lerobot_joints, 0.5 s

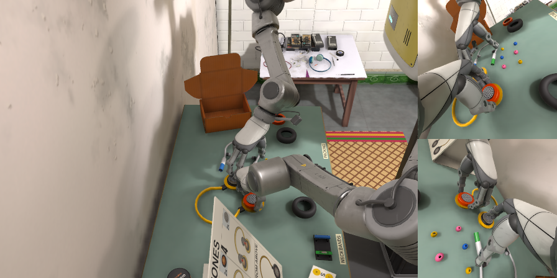R joints 63 26 -110 104 5 -52 94, 488 72 39, 4 2 -100, 76 64 4, 104, tips 9 -10 133, 25 112 135, 7 113 135, -11 44 71. L joints 37 61 -80 114 51 -28 0, 482 192 29, 1 0 -100, -35 94 0, 45, tips 13 -19 134, 26 -81 135, 7 -81 135, -11 -45 63. Torso joints 850. Camera 528 898 887, 7 -74 -67, -100 -3 -6
{"right_j1.pos": 62.6, "right_j2.pos": 26.4, "right_j3.pos": -109.7, "right_j4.pos": 104.4, "right_j5.pos": 4.6, "right_j6.pos": -52.3, "right_j7.pos": 93.6, "right_grip.pos": 100, "right_thumb_x.pos": 8.7, "right_thumb_y.pos": -10.4, "right_thumb_z.pos": 132.9, "right_index_x.pos": 25.4, "right_index_y.pos": 112.3, "right_index_z.pos": 134.9, "right_middle_x.pos": 6.7, "right_middle_y.pos": 112.6, "right_middle_z.pos": 135.1, "right_ring_x.pos": -10.9, "right_ring_y.pos": 43.5, "right_ring_z.pos": 71.4, "left_j1.pos": 37.3, "left_j2.pos": 60.6, "left_j3.pos": -79.7, "left_j4.pos": 114.1, "left_j5.pos": 50.6, "left_j6.pos": -27.9, "left_j7.pos": -0.3, "left_grip.pos": 44, "left_thumb_x.pos": 13.5, "left_thumb_y.pos": -19.5, "left_thumb_z.pos": 134.1, "left_index_x.pos": 25.7, "left_index_y.pos": -80.6, "left_index_z.pos": 135.3, "left_middle_x.pos": 6.5, "left_middle_y.pos": -81.3, "left_middle_z.pos": 134.9, "left_ring_x.pos": -10.6, "left_ring_y.pos": -44.6, "left_ring_z.pos": 62.6, "t1.pos": 849.7}

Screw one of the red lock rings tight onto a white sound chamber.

{"right_j1.pos": 63.5, "right_j2.pos": 25.9, "right_j3.pos": -110.3, "right_j4.pos": 103.9, "right_j5.pos": 7.9, "right_j6.pos": -51.6, "right_j7.pos": 92.8, "right_grip.pos": 100, "right_thumb_x.pos": 8.7, "right_thumb_y.pos": -10.6, "right_thumb_z.pos": 133.3, "right_index_x.pos": 25.5, "right_index_y.pos": 113.0, "right_index_z.pos": 134.4, "right_middle_x.pos": 7.6, "right_middle_y.pos": 106.6, "right_middle_z.pos": 138.1, "right_ring_x.pos": -10.9, "right_ring_y.pos": 43.5, "right_ring_z.pos": 71.5, "left_j1.pos": 55.9, "left_j2.pos": 57.8, "left_j3.pos": -91.4, "left_j4.pos": 106.1, "left_j5.pos": 102.2, "left_j6.pos": -32.7, "left_j7.pos": -60.4, "left_grip.pos": 29, "left_thumb_x.pos": 15.7, "left_thumb_y.pos": -51.5, "left_thumb_z.pos": 125.7, "left_index_x.pos": 23.9, "left_index_y.pos": -65.1, "left_index_z.pos": 132.2, "left_middle_x.pos": 6.5, "left_middle_y.pos": -66.5, "left_middle_z.pos": 130.9, "left_ring_x.pos": -10.6, "left_ring_y.pos": -45.6, "left_ring_z.pos": 60.6, "t1.pos": 847.4}
